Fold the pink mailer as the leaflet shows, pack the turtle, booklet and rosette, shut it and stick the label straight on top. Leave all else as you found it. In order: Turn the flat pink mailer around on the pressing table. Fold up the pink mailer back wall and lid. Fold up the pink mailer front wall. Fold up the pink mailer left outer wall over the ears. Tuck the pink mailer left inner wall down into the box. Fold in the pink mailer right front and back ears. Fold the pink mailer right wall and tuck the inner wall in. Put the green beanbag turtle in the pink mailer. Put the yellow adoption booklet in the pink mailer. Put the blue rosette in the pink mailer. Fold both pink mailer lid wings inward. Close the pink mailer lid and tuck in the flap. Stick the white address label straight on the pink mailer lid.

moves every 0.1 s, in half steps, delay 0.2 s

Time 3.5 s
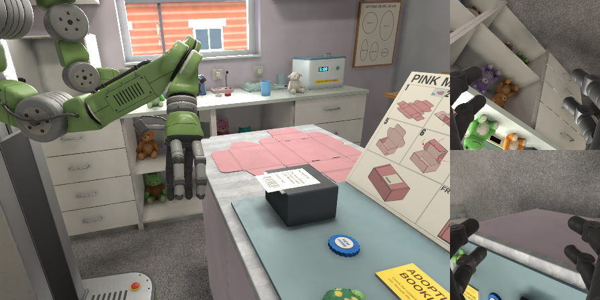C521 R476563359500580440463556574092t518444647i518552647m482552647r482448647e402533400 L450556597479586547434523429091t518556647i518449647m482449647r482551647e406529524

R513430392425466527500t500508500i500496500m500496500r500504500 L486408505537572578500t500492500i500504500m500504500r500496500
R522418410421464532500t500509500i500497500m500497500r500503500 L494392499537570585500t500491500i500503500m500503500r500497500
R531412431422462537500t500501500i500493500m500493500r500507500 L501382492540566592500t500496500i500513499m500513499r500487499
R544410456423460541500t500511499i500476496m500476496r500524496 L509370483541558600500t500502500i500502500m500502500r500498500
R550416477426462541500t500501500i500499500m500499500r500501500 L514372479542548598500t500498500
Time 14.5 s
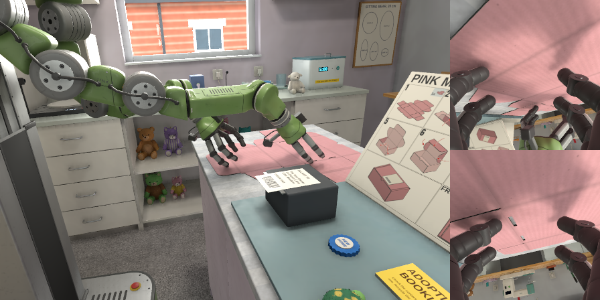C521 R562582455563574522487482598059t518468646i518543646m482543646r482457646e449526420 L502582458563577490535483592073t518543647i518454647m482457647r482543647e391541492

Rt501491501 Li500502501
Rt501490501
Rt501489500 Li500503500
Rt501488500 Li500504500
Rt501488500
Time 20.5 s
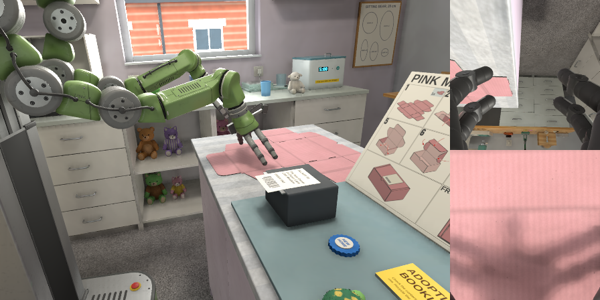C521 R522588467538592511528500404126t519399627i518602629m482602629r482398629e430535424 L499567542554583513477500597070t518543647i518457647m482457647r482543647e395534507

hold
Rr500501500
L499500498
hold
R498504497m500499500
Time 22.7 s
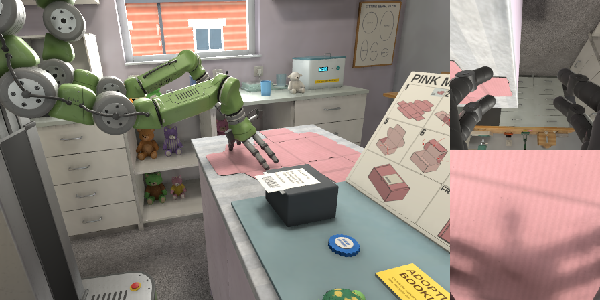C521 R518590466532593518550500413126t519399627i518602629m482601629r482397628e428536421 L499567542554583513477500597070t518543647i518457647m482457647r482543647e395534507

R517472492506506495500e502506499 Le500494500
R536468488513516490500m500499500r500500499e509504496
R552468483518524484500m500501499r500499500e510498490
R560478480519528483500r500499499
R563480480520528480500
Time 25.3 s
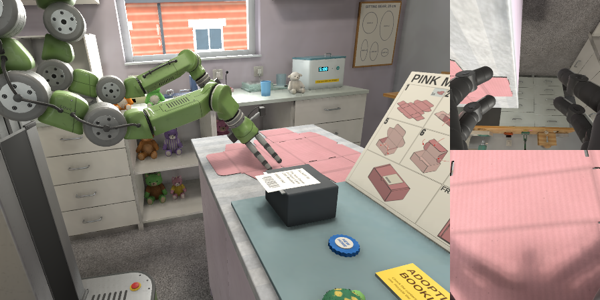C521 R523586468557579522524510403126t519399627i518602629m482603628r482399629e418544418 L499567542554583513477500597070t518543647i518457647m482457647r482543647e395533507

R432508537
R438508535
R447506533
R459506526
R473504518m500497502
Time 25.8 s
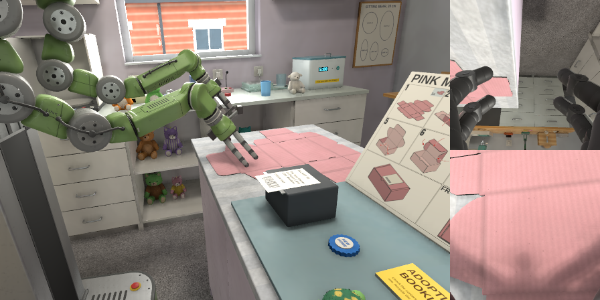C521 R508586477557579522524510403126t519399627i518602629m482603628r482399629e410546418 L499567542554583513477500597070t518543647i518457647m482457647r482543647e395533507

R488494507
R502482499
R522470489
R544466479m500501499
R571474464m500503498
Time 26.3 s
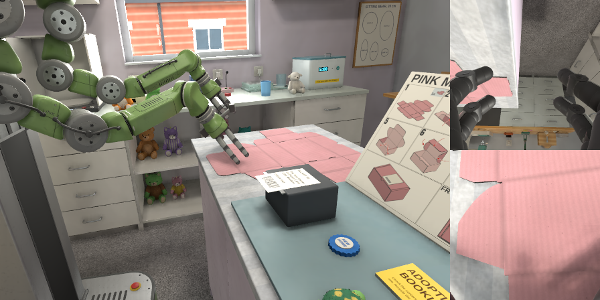C521 R505584479556579523523511403126t519399627i518602629m482599630r482399629e410545419 L499567542554583513477500597070t518543647i518457647m482457647r482543647e395533507

R592486455
R602494450
R605496450
R604494448
R604494448
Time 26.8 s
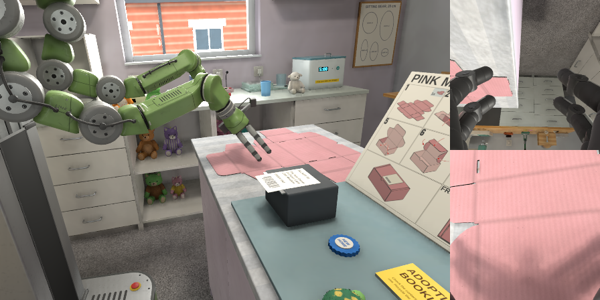C521 R526580470556580523523512403126t519399627i518602629m482602629r482399629e425540420 L499567542554583513477500597070t518543647i518457647m482457647r482543647e395533507

R604494448
R601494451
R587496456
R569500465
R541500478
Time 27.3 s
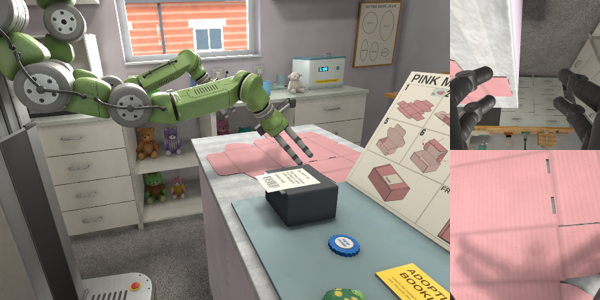C521 R552579457556580524523512403126t519399627i518602629m482602628r482399629e445528419 L499567542554583513477500597070t518543647i518457647m482457647r482543647e395533507

R518500491
hold
hold
hold
hold
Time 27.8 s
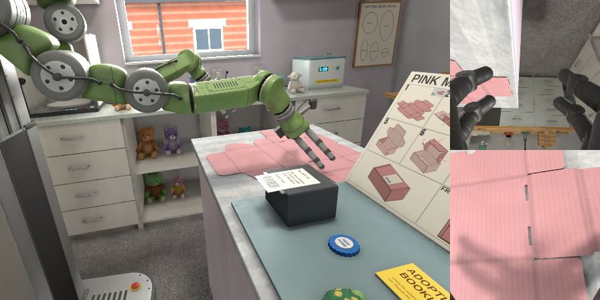C521 R561580453556579523523512403126t519399627i518602629m482602628r482399629e451523418 L499567542554583513477500597070t518543647i518457647m482457647r482543647e394533507

hold
Rt500504503i500496503m500496503r500503502
Rt500512510i500487509m500487510r500512509
Rt500521516i500478515m500478515r500521514
Rt500523516i500476515m500476515r500524515
Rm500482510
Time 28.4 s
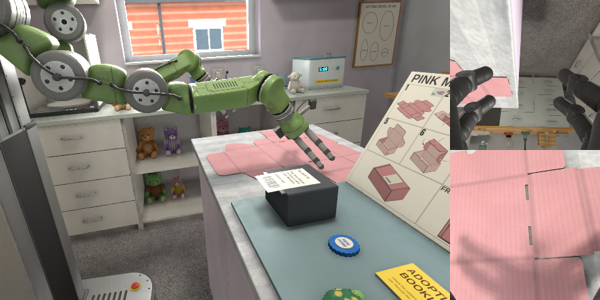C521 R560580453556579523523512403126t519406634i518595634m482596634r482405634e450523418 L499567542554583513477500597070t518543647i518457647m482457647r482543647e394533507

hold
hold
hold
R488482491500488497500t500503500i500496500m500497500r500503500
R479462486501474492500t500508500i500491500m500491500r500509500
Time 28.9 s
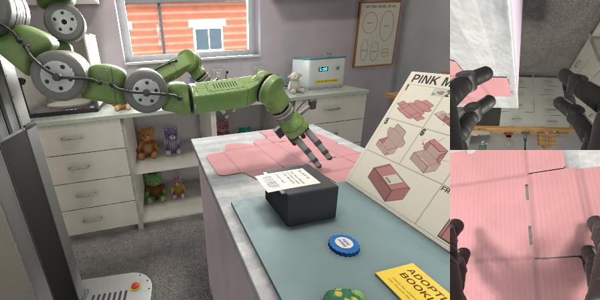C521 R560580453556579523523512403126t519426647i518575647m482575646r482425646e450523418 L499567542554583513477500597070t518543647i518457647m482457647r482543647e394533507

R466440475502454483500t500511500i500489500m500488500r500512500e467538460
R457430470502438476500t500510500i500490500m500489500r500511500e468538451
R453438468497426470500t500508499i500490499m500489499r500511499e477528450
R457452470492420466500t500506500i500490500m500489500r500511500e490512457
R459470473489416466500t500505500i500490500m500488500r500511500e505502461
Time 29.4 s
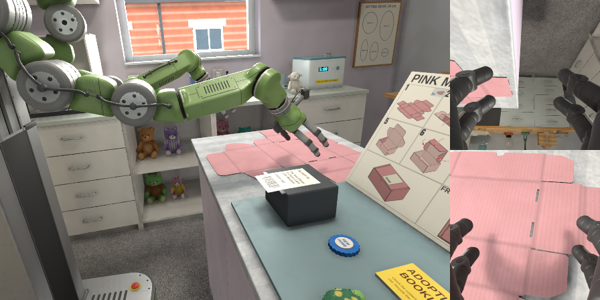C521 R553568449554572543556507418107t519438647i518562647m482561647r482439647e442531409 L499567542554583513477500597070t518543647i518457647m482457647r482543647e395534507

R459476473486414465500t500506500i500489500m500488500r500512500e519494463
R461476472485414464500t500507500i500489500m500495500r500505500
R462476474485414464500t500508500i500496500m500495500r500505500
R468484474481416462500t500509500i500496500m500497500r500504500
R475492474476420458500t500499500i500498500m500498500r500502500 L499500498
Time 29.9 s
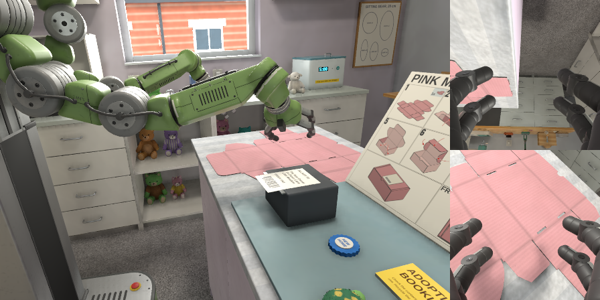C521 R542560443534565568594475477082t519448647i518546647m482546647r482453647e445530400 L499567542554583513477500597070t518543647i518457647m482457647r482543647e395534507

R483502475468424454500t500506500i500484499m500485499r500515499 L509502488502506499500
R490508477464428452500t500500499i500499500m500499500r500501500 L521504474504512499500
R493512478461430452500t500505500 L536508458509518498500
R493512478461430452500t500502500 L546510445510524497500
R494514479460432450500 L553512437512528496500
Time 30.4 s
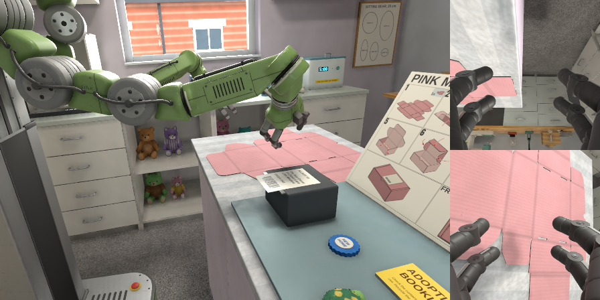C521 R537561437514575565570446548067t519455647i518538647m482538646r482462646e452524399 L502567538555583512482498598070t518543647i518457647m482457647r482543647e397535507

R498514481457436447500 L554512436512530496500
R507520482453444445500 L554512436512530496500
R516520485448450442500 L553512437509528496500
R519526485447454440500 L549510442509526496500
R520526487447454437500 L541508451508522497500
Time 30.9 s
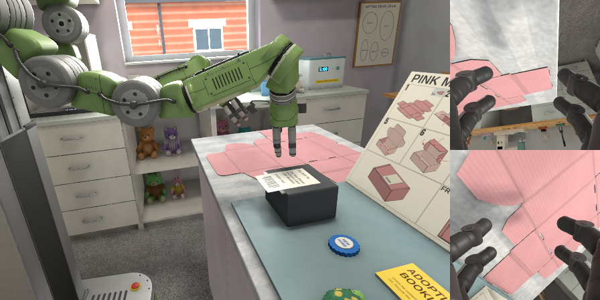C521 R538566431521589541506457590070t519457647i518543647m482543647r482457647e449530403 L516571522560580506507488599070t518543647i518457647m482457647r482543647e405535504

R520526487450456438500 L524504469506514498500
R519524485454460442500 L509502486
R512518489466472458500
R505510494481484475500
R502502499492492489500
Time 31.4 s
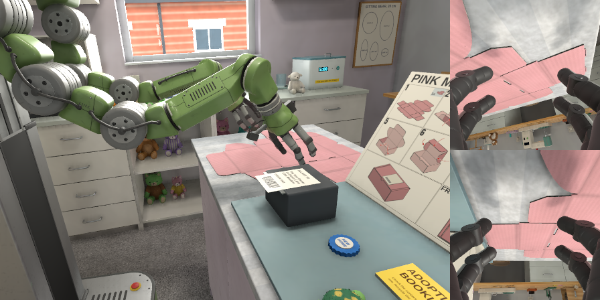C521 R544571427552583518462504592070t519457647i518543647m482543647r482457647e438542407 L524573513561579502519483597070t518543647i518457647m482457647r482543647e409535503

R500500500498498497500
hold
hold
hold
hold
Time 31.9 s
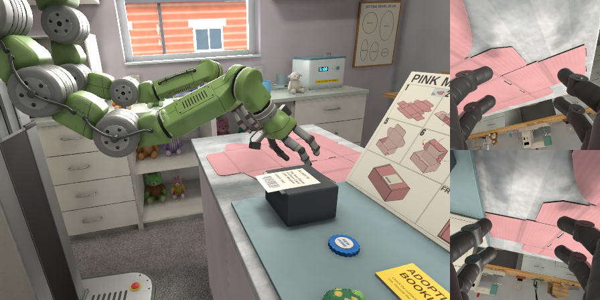C521 R546573426560579514456517588070t519457647i518543647m482543647r482457647e435545407 L524573513561579502519483597070t518543647i518457647m482457647r482543647e409535503

hold
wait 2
R500516500
R500534500
R497546500
R497542500
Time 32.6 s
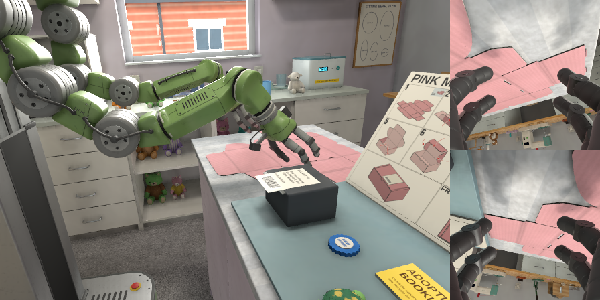C521 R546576426560579515456517588070t519457647i518543647m482543647r482457647e434546407 L523573514561579502519483597070t518543647i518457647m482457647r482543647e409535503

R496532505
R496516511
R495506514
R491504512i500501500
R484502509500502500500
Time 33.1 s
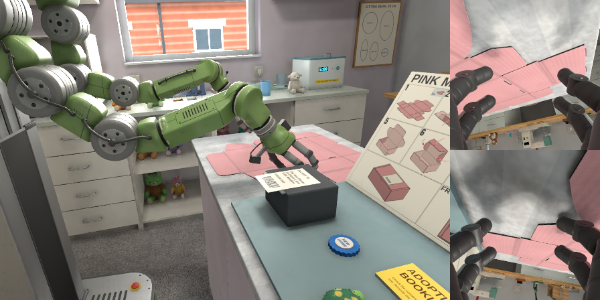C521 R546583427560579515456517588068t519457647i518541647m482543647r482457647e433547407 L523573513561579502519483597070t518543647i518457647m482457647r482543647e409535503

R473502508500506500500i500504500
R460502510500510500500
R450502510500514500500i500505500
R453506511498512501500i500508500 L496498501
R465506507498508501500i500510501
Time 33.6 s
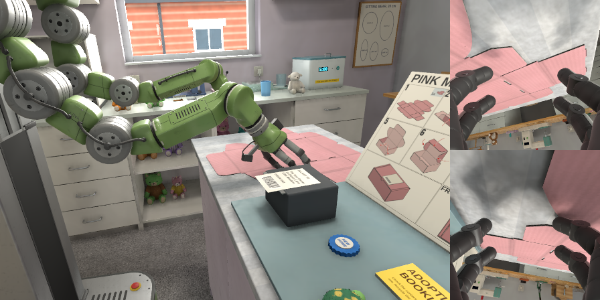C521 R539582430561578511462516591065t519457647i518537646m482543647r482457647e427551409 L524573513561579502519483597070t518543647i518457647m482457647r482543647e409535503

R482506503i500510501
R493506500498502501500i500510501
Ri500510500
Ri500511501
Rt500503500i500501501m500497500r500503500
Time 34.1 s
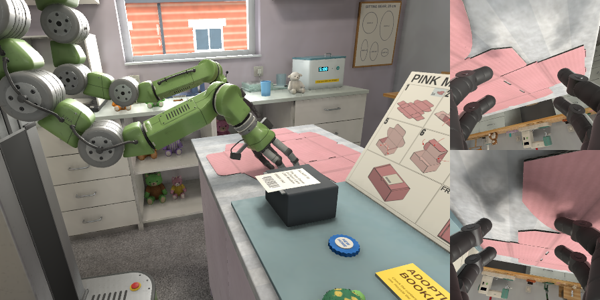C521 R535582431561579508466517593067t519457647i518540646m482543647r482457647e423552409 L523573514561579502519483597070t518543647i518457647m482457647r482543647e409535503

R496498501t500508500i500492501m500492500r500508500
R497490500t500512500i500488500m500488500r500512500
R506478495502508499500t500512500i500488500m500488500r500512500
R518472491503518498500t500512500i500488500m500488500r500512500 L498498497
R535480483506532495500t500513500i500488500m500488500r500512500 L499500488
R547492476511542494500t500513500i500488500m500488500r500512500 L499506478
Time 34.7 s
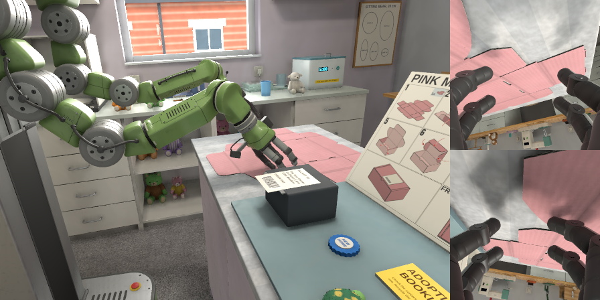C521 R536580431562578507469516594044t519470647i518529647m482531647r482469647e425551410 L523573514561579502519483597070t518543647i518457647m482457647r482543647e409535503

R557500472512550493500t500513500i500487500m500488500r500512500 L503514465
R558502471512552493500t500506500i500494500m500488500r500512500 L504520452
R558502471510554493500t500506500i500494500m500495500r500506500 L504520446
R558502471510552493500m500495500r500505500 L502520446
R554502472510548493500t500507498i500491497m500493497r500507497 L502520453
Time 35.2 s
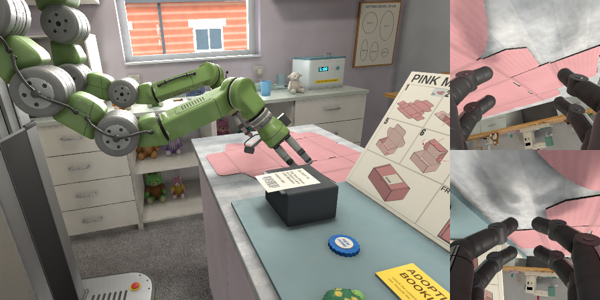C521 R548579425564576491504509600012t519486647i518514647m482516647r482484647e434546412 L524576507561579502519483597070t518543647i518457647m482457647r482543647e409536501

R544508472511540494500t500501500i500498500m500497500r500502500 L502520466
R528514474506526495500 L501518482
R513520477 L498516491
R502518483500502500500t500499500 L496514498
R500510487i500501500 L497512500
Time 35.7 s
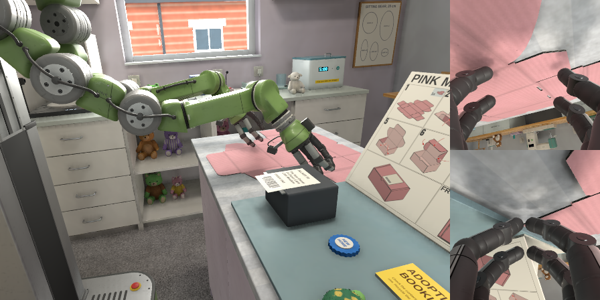C521 R561582416561574473541500591003t519490647i518510647m482510647r482490647e447535415 L525582497561579502519483597070t518543647i518457647m482457647r482543647e409538497

R500506493500500500500 L497512502
L497512502
Li500497501
R498500501
Li500496501
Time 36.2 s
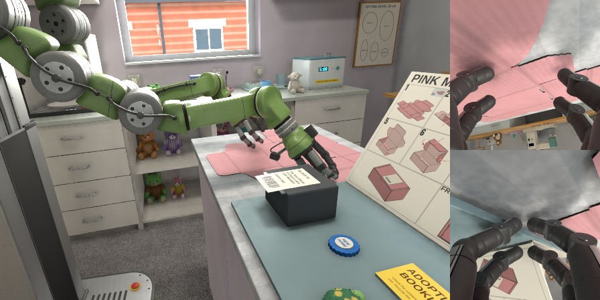C521 R561584414561574472541500591005t519490647i518511647m482510647r482490647e447535415 L525582496562579501519484597068t518543647i518459646m482457647r482543647e409538498

hold
R500498500 Li500495501
R503500500
R503500498
R502498493 Li500494502
R501498492
R502500489
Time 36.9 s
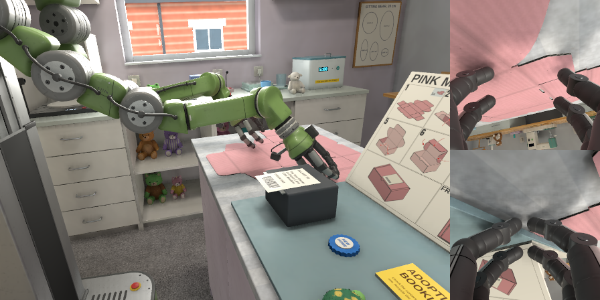C521 R561584414561574472541500591005t519490647i518511647m482510647r482490647e448534415 L525582496562579501519484597068t518543647i518459646m482457647r482543647e409538498

R503500488 Li500494501
R505500486 Li500493501
R505500486t499496502
R503500485t499494502 Li500494500
Rt499492503 Li500494500
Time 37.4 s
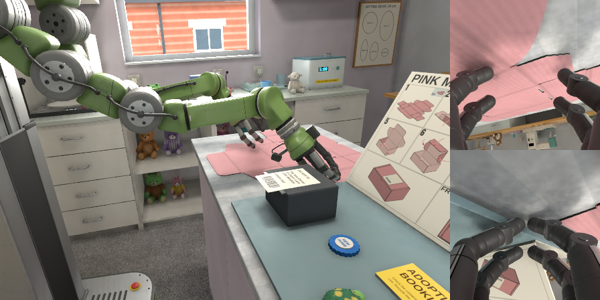C521 R562584412561574473541500591001t519494645i518511647m482510647r482490647e448534414 L525582497562579501519484597069t518543647i518458647m482457647r482543647e409538498

Rt498491504 Li500494500
Rt498489504i500499500
Rt498488505
Rt498487505
R505498486t498486505
R507500482t498485505
R506500478t497484506
R508498474t497482506
